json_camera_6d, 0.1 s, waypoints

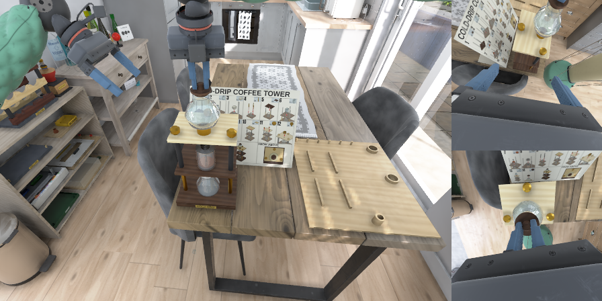R -61 -161 532, -2 63 78, 100 -6 7, 17. L -262 -185 589, 64 61 47, -8 66 -75, 110. Base. Camera 647, 0 -75 -66
{"right": {"position": [-0.061, -0.161, 0.532], "rotation": [-0.092, -0.778, 0.622, 0.996, -0.062, 0.071], "gripper": 0.017}, "left": {"position": [-0.262, -0.185, 0.589], "rotation": [0.763, -0.445, -0.469, -0.077, 0.657, -0.750], "gripper": 0.110}, "base": [0.000, 0.000, 0.000]}

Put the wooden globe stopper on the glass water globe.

{"right": {"position": [-0.061, -0.155, 0.537], "rotation": [-0.093, -0.778, 0.622, 0.996, -0.063, 0.070], "gripper": 0.011}, "left": {"position": [-0.262, -0.185, 0.589], "rotation": [0.765, -0.443, -0.468, -0.077, 0.658, -0.749], "gripper": 0.110}, "base": [0.000, 0.001, 0.000]}
